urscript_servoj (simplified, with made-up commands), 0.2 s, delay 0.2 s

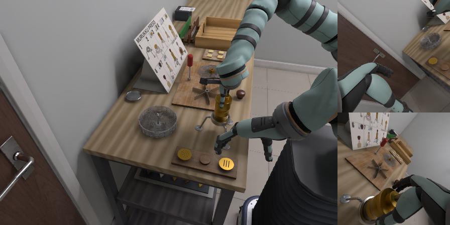R joints 124 32 -107 97 -110 120 -52, 443 -84 180, 0 0 -100, -3 -100 0, 71, tips 13 -3 104, 18 81 105, 3 80 105. L joints 102 103 -61 139 121 -94 93, 381 261 319, 0 0 -100, -100 0 0, 81, tips 13 10 103, 18 -89 104, 3 -90 105. Torso joints 233. Base. Camera 440 589 709, 22 -70 -68, -96 -28 -2
right: servoj([2.1571, 0.5585, -1.8754, 1.6884, -1.9186, 2.1006, -0.9055])
right: rq_move(32)
right: set_thumb([0.013, -0.003, 0.104])
right: set_index([0.018, 0.081, 0.105])
right: set_middle([0.003, 0.080, 0.105])
left: servoj([1.7801, 1.8037, -1.0594, 2.4318, 2.1045, -1.6469, 1.6164])
left: rq_move(0)
left: set_thumb([0.013, 0.010, 0.103])
left: set_index([0.018, -0.089, 0.104])
left: set_middle([0.003, -0.090, 0.105])
set_torso([0.233])
set_base([0.000, 0.000, 0.0000])

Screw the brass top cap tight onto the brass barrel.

right: servoj([2.2359, 0.7032, -1.9069, 2.0562, -2.1768, 1.7240, -1.2245])
right: set_thumb([0.013, -0.002, 0.104])
right: set_middle([0.003, 0.081, 0.105])
left: servoj([1.7798, 1.8028, -1.0596, 2.4313, 2.1036, -1.6470, 1.6166])
set_base([0.000, 0.000, -0.0001])
